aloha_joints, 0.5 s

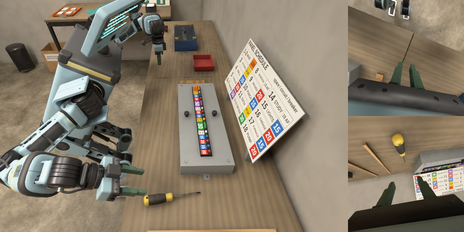R joints 138 138 -78 117 113 -61 154, 284 -625 1009, 85 3 -53, -4 100 0, 58. L joints 140 45 -84 119 110 -100 -104, 420 180 973, -1 0 -100, 2 100 0, 20. Torso joints 312. Base. Camera 350 -949 1565, 10 73 -68, 99 -15 -2
[2.439, 0.786, -1.463, 2.085, 1.913, -1.742, -1.821, 0.18, 2.405, 2.403, -1.367, 2.036, 1.981, -1.056, 2.694, 0.53, 0.312, 0.000, 0.000, 0.000]

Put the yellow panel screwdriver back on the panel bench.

done
